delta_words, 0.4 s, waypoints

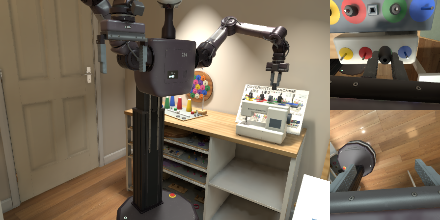R -112 50 636, 0 100 0, -79 0 -62, 110. L 645 168 1312, 0 100 0, 73 0 -68, 23. Base. Camera 1251, 1 25 97, 100 -3 0

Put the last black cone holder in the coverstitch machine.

R right 1 near 1 L right 123 down 20 away 6 tipaway 0 close 3 B500500500
